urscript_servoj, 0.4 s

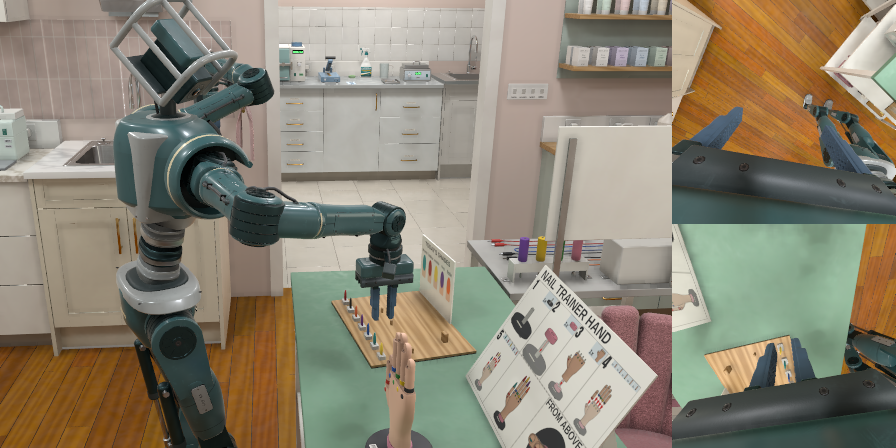R joints 72 99 -83 110 -91 78 -64, 315 -498 164, 0 1 -100, -97 25 0, 22. L joints 113 -9 80 107 64 96 79, 294 494 376, 0 0 -100, 0 -100 0, 110. Torso joints 496. Base. Camera -385 -1530 801, 46 82 -33, 87 -49 1
servoj([1.2567, 1.7319, -1.4567, 1.9283, -1.5878, 1.3658, -1.1153]) # right
rq_move(205) # right
servoj([1.9703, -0.1614, 1.3928, 1.8652, 1.1209, 1.6734, 1.3771]) # left
rq_move(0) # left
set_torso([0.496])
set_base([0.000, 0.000, 0.0000])

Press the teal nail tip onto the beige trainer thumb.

servoj([1.1913, 1.5032, -1.4729, 1.9743, -1.7035, 1.3203, -0.8451]) # right
set_base([0.000, 0.000, 0.0001])
